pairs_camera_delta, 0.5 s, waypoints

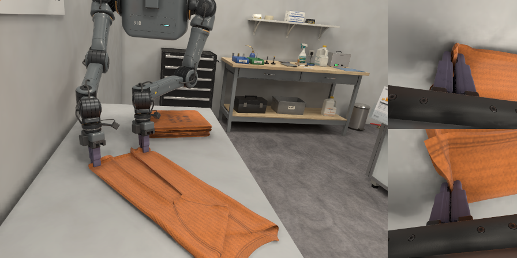R -368 126 1098, 2 97 25, 70 17 -70, 7. L -210 85 1246, 1 97 25, 69 17 -70, 8. Base. Camera 1344, 8 -93 -35

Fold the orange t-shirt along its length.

R: position x=+2 y=-16 z=-6 rotation rx=+1.1 ry=-0.4 rz=+1.4 grip=-1 | L: position x=+4 y=-16 z=-6 rotation rx=+1.7 ry=-0.6 rz=+0.8 grip=-1 | base forward=+0 left=+0 turn_left=+0.0
